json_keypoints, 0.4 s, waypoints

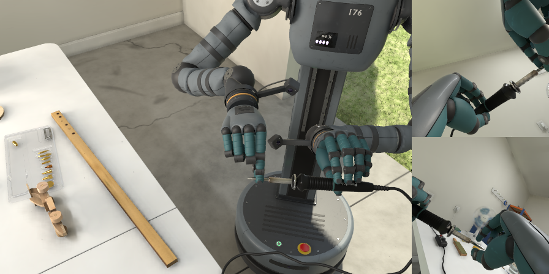R 561 -127 237, 71 25 -66, 67 7 74, 5, tips 15 33 124, 16 62 126, 6 44 74, -10 40 66, -22 39 60. L 545 8 237, 98 19 -9, -9 1 -100, 15, tips 15 -30 124, 21 -61 126, 4 -61 126, -13 -59 121, -28 -57 109. Camera 1064 -104 771, -73 -17 -67, -22 98 0
{"right": {"points": [475.6, -156.7, 315.7, 552.5, -127.9, 227.3, 569.1, -126.1, 245.9], "thumb": [15.2, 32.7, 124.3], "index": [16.0, 62.0, 125.8], "middle": [6.1, 43.5, 74.2], "ring": [-9.7, 40.4, 66.0], "little": [-21.5, 39.2, 59.6]}, "left": {"points": [427.3, -15.2, 248.1, 542.8, 8.1, 219.4, 546.2, 7.8, 254.7], "thumb": [14.9, -30.3, 124.4], "index": [21.0, -60.7, 125.7], "middle": [4.5, -60.8, 125.6], "ring": [-12.7, -59.3, 120.7], "little": [-27.7, -57.4, 109.3]}}

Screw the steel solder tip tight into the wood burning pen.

{"right": {"points": [476.1, -157.2, 315.0, 554.7, -128.2, 228.5, 568.0, -126.8, 243.3], "thumb": [15.2, 37.7, 124.3], "index": [16.0, 57.0, 125.8], "middle": [6.1, 43.5, 73.9], "ring": [-10.0, 40.2, 65.5], "little": [-21.5, 39.4, 59.5]}, "left": {"points": [427.3, -15.1, 248.3, 543.5, 8.1, 227.0, 545.5, 8.0, 247.7], "thumb": [17.8, -50.2, 118.2], "index": [20.2, -50.0, 121.6], "middle": [4.7, -55.0, 123.1], "ring": [-12.5, -57.2, 120.0]}}
